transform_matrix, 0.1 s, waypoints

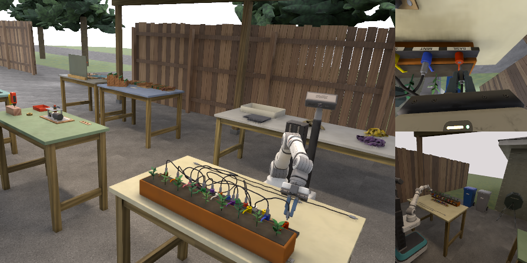R 760 357 148, 64 11 -76, -16 99 0, 14. Base. Camera 1868 740 816, -74 -61 -29, -65 76 6
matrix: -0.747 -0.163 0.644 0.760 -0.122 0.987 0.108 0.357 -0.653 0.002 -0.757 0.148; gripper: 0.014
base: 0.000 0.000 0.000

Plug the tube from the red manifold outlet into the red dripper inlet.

matrix: -0.748 -0.164 0.643 0.760 -0.125 0.986 0.107 0.354 -0.652 0.000 -0.759 0.144; gripper: 0.000
